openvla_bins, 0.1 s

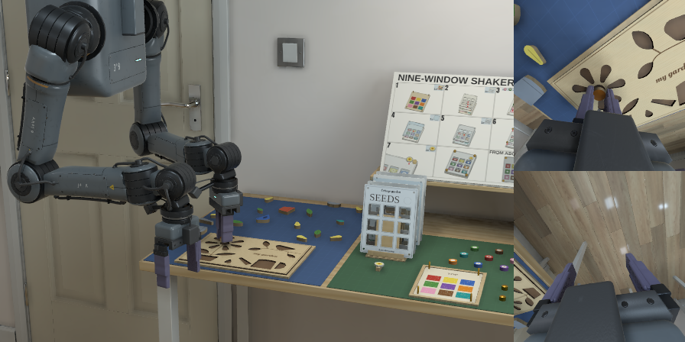R -168 222 1696, 1 96 26, -55 22 -81, 94. L -83 167 2027, 0 96 27, 40 24 -88, 22. Base. Camera 720, 0 -97 -26

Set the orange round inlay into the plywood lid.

128 128 128 128 128 128 255 128 129 128 128 128 128 0 128 128 128
